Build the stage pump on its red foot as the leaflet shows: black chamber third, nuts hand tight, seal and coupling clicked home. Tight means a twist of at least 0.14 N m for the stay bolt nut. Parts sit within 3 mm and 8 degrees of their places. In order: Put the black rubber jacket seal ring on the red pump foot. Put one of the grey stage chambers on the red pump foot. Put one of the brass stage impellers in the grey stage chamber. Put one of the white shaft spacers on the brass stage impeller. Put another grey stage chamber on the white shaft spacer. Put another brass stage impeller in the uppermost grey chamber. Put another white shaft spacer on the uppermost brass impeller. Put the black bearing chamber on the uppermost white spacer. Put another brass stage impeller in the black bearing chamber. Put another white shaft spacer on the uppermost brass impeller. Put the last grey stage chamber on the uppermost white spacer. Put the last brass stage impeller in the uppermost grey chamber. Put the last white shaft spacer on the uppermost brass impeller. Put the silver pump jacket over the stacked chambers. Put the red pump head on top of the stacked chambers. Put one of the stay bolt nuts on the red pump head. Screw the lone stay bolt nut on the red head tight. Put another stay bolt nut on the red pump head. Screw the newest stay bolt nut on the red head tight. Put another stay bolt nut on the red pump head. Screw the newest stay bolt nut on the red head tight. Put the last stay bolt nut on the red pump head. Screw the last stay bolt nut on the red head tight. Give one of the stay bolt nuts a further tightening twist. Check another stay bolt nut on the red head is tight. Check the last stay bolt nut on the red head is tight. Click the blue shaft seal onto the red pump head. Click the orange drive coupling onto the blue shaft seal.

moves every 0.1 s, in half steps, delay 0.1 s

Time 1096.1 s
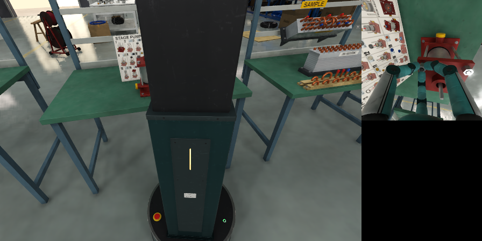C537 R462579529486598515466510406012t500486652i512507652m487508652e492540446

R502500500m512491492
Rt500507497i492496496m508493495
R502500500500506500500m508493495
R500500500494540499500m509493495
R498502500488580498500t500508496i491495495m510492494
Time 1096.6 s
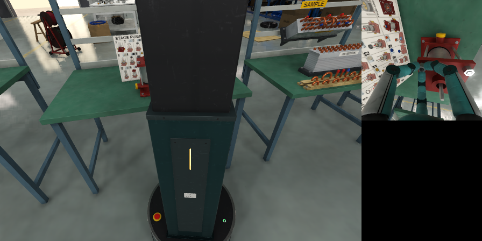C537 R462579529487598515465510407013t500486652i512507651m486508652e492539446

R496502501486602497500t499509496i490495495m512491493
R496500501486606497500t499510495i489494494m513490492
R498500502485608501500m513490492
R499500504485608503500m512490493
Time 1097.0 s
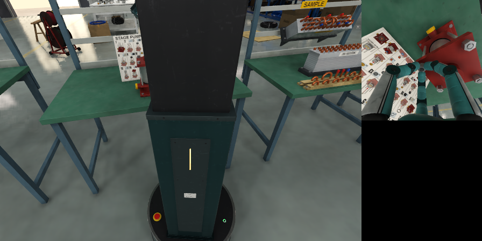C537 R462579529497599512415504448012t500486652i512507651m487508652e482530456

R499500504486606508500m512490493
R502500502488602510500i488494494m512490493
R502498500493568507500m512491493
R502498500495528503500m512490493
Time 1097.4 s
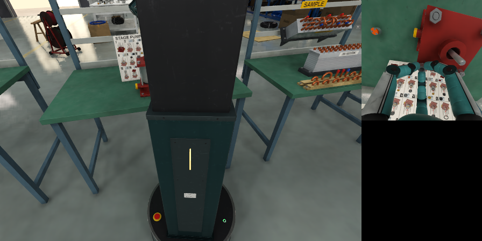C537 R462579529499600504402498522012t500487652i512507652m487508652e476512472

Ri487493493m512490493
Rm512490493
Rt500507496i490494494m510492494
R502500500500496500500t500503499i496498498m504497498
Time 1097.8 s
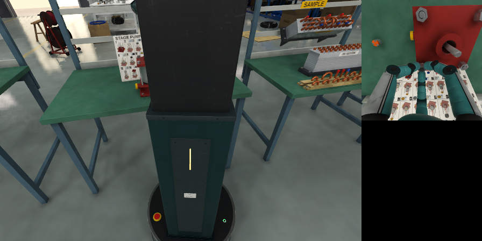C537 R462579529498600503406497534012t500487652i513507652m487508652e476508475

R502502500500494500500t500499500i501500500m500500499
R500502500500492500500t500499500i501501500m499501500
R500500500500488502500t500498500i501501500m499501500
R500500500500458502500t500498500i502501500m498501500
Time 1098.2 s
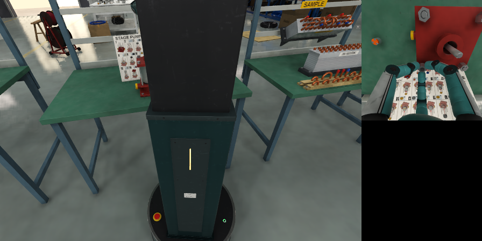C537 R462579529498600503405497530015t500485652i514508652m486508652e476509475

R500502502500424500500t500494500i504502500m496502500
R500502500502400500500
R500500500502390500500
R502500498502386498500t500498500
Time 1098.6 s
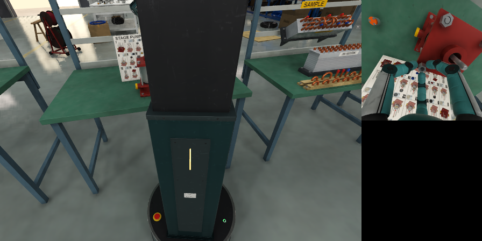C537 R462580529496600501402496483024t500480652i518510652m482510652e478519467

R500498498500384498500
R500500498500384500500
R502500500500386500500
R502502500502386500500i501500500
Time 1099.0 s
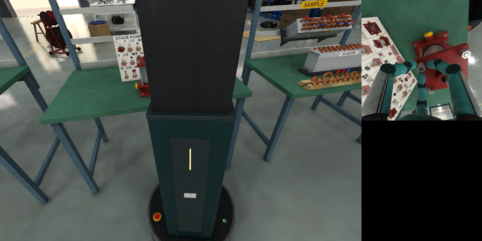C537 R462579529497600498447497415027t500478652i518511652m481511652e485531457

R500500502502390500500
R502500502502428500500
hold
R500500498500494502500
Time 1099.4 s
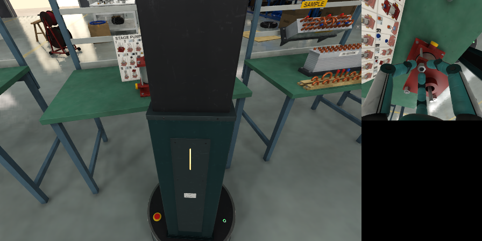C537 R462579529499600497516498401027t500478652i519511653m481511652e491535454

hold
hold
hold
hold
hold
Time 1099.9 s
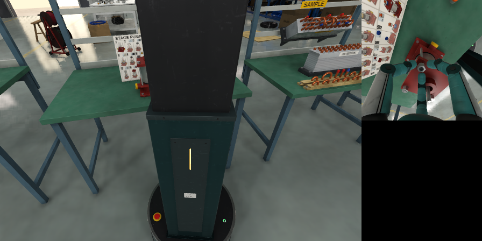C537 R462579529498600497519498402027t500478652i519511653m481511652e491535454

R500502498
hold
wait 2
Rt500504500i496497500m503498500
R500500502
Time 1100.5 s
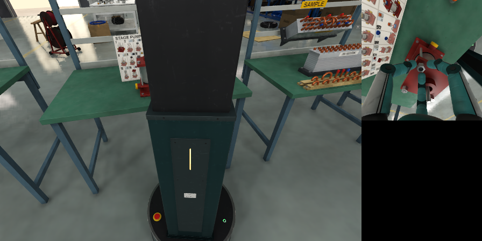C537 R462580529498600497519498402027t500478652i519511653m481511652e491535453

Rt500504501i495497500m504498501
Rt500504501i495497500m504498501
Rt500505500i495497500m504498500
Rt500506500i495497500m505497500
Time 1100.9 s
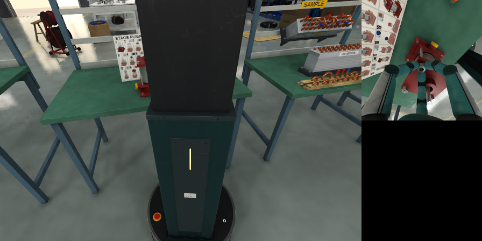C537 R462580529498600497519498402016t500484653i513508653m486508653e491535454

Rt500503498i497498498m504498498
Rt500507496i492495495m509495495
Rt500511494i487492491m514492491
Rt500512494i486492491m515492491
R500498500500502500500
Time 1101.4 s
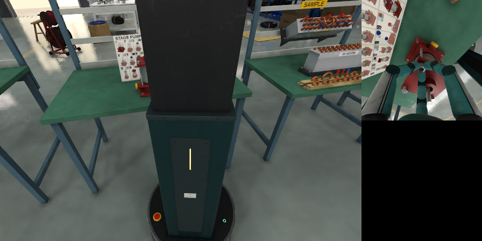C537 R462580529499600497519497402012t500485653i512507653m487507653e491535454

R500498500500504500500
R500498500500512500500
R500498500500532500500
R500498500500558500500
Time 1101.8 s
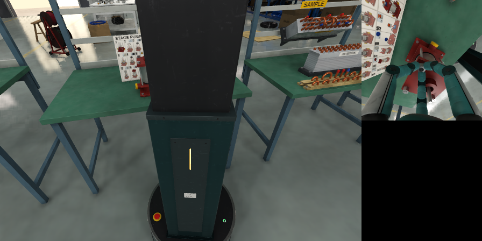C537 R462580529498600497514497401012t500485652i512507652m487507653e491535454

R500498498498586500500t500509496i489493494m512493494
R500498498498606500500t500508496i490494494m510494494
R500500498500614498500t500509495i489493493m512493493
R500500498500616498500t500511495i487493493m513492492
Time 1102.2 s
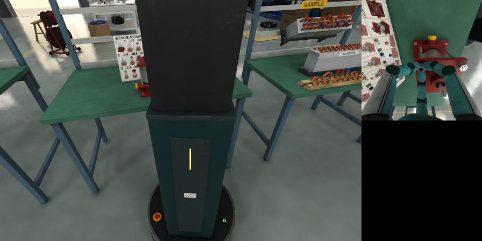C537 R462580529496600497458496409012t500485652i512507652m487507653e486532456

R500498498500616500500i487492492m514492492
R502498500500614500500
R502498500500614500500
R502498498498604500500
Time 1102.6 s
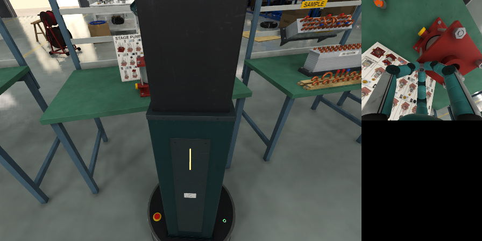C537 R462580529496600501404497471012t500486652i512507652m487507652e479522465

R502498498498582500500
R504498499498554500500
R504498499500526500500
hold
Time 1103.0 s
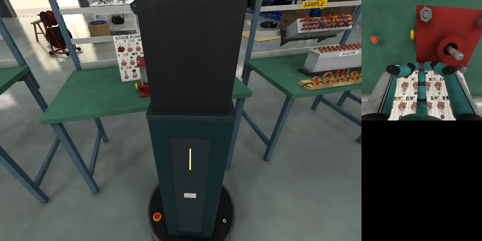C537 R462580529498600503405497530012t500486652i512507652m487507652e476509475

hold
R502498498500496502500t500508496i489493494m512493494
R502498498500494502500t500503499i496497498m505497498
R502498498500492502500t500499500i501500500m499500500
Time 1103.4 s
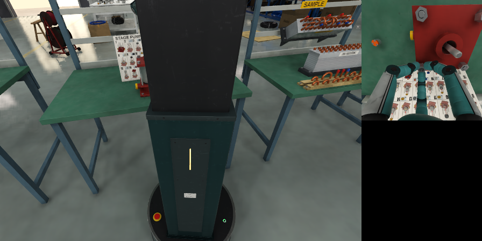C537 R462580529498600503406497533012t500486652i512507652m487507653e476509475

R502498498500486500500t500499500
R500500500500454500500t500498499i501501499m499501499
R500500502500418502500t500497500i501501499m499501499
R500500500500396502500t500495500i504502499m496502499
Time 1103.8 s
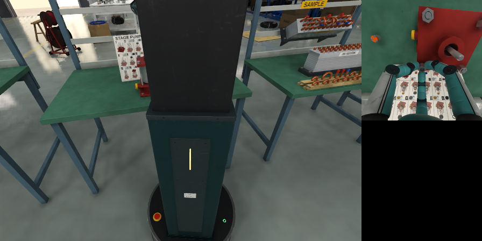C537 R462580529498600502402497518016t500484652i514508653m485509653e477512473

R500500500502388500500t500495501i505503500m495503500
R500500500502384498500t500496500m497502500
R502500500502384498500
R502500500502386500500
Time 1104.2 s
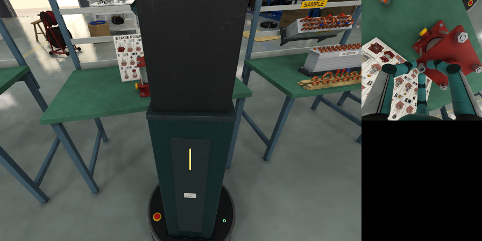C537 R462580529496600499418497442027t500479653i519511652m481511653e481526461

R502502500500386500500
R502502500500386500500
R500500500500394500500i499500500
R500498502502432502500
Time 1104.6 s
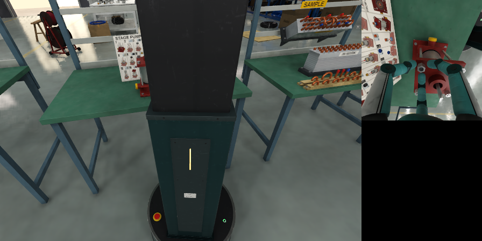C537 R462580529499600497488497401028t500478652i520511652m480511652e489534455

R502500502502474502500
hold
hold
Rt500502500i498499500m502499500
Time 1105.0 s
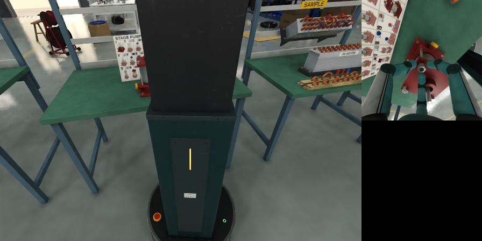C537 R462580529499600497518498402028t500478652i519511652m480511652e491535454

R500500498t500505500i496498500m504497500
Ri496498500
Rt500505500i496498500m505497500
Rt500505500i496498500m505497500
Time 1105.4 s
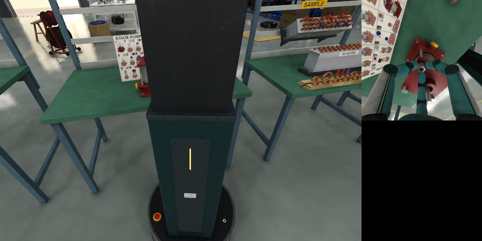C537 R462580529498600497518498402019t500482652i516509652m484509653e491535454

R500502500t500505500i496498500m505497500
Rt500499500i496497500m500500499
Rt500502499i498499499m504498498
Rt500507497i493496496m509495495
Rt500510496i491495494m512493494
hold
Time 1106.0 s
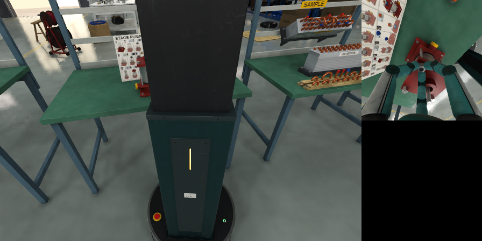C537 R462580529498600497518498402013t500485653i512507652m487508653e491535454

R500500500500502500500
R500500500500506500500
R500500500500524500500
R500500498500546500500
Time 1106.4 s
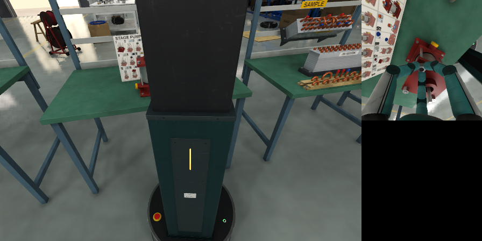C537 R462580529498600497514497401012t500486653i512507652m487507652e491535454

R500500498498576500500
R500500498498600500500
R500500498500612500500t500509496i490494495m512493494
R500500498500616498500t500510495i489494494m513492493
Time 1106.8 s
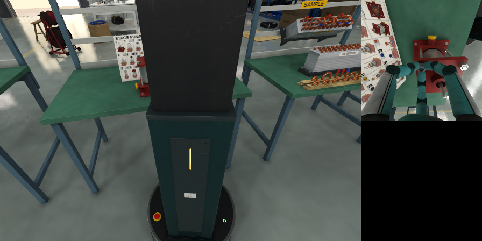C537 R462580529496600498457497410012t500485653i512507652m487507652e487533455

R500500498498616498500t500512494i488493493m514491492
R500500500498616500500m514491492
R500500500500614500500m515491492
R500500500500610500500t500511495m514491492
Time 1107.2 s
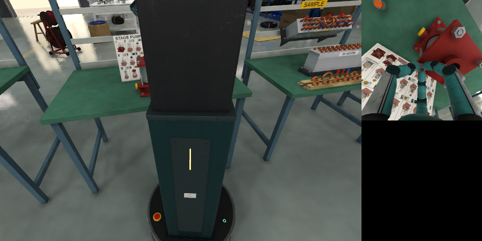C537 R462580529496600501404497473012t500486652i512507652m487507652e480523464

R500498498500590500500
R502498498498566500500
R502498498498536500500t500509495i490494494m512492493
R502498498500514500500t500510495i488493493m513491492
